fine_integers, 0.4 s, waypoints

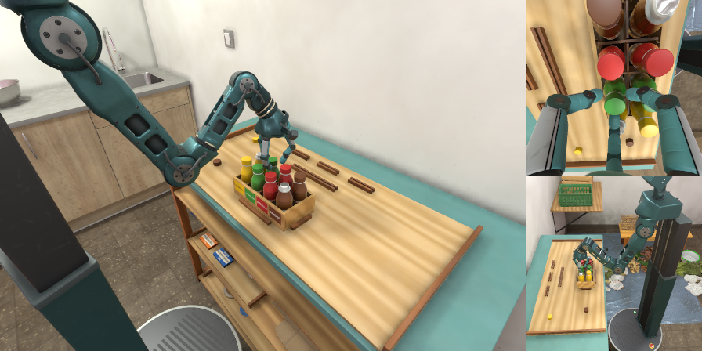R 438 -184 138, 1 1 -100, -65 76 0, 41, tips 0 -28 152, 25 14 152, -25 15 152. Base. Camera -151 -586 577, 66 49 -57, 58 -82 -4
43772,-18390,13844,-10764,29418,52,4070,0,-2798,15184,2481,1432,15227,-2540,1466,15232,0,0,0

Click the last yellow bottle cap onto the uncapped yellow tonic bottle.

44030,-18192,15451,-10891,29365,48,4089,0,-2773,15184,2465,1413,15225,-2579,1479,15223,-22,0,-5
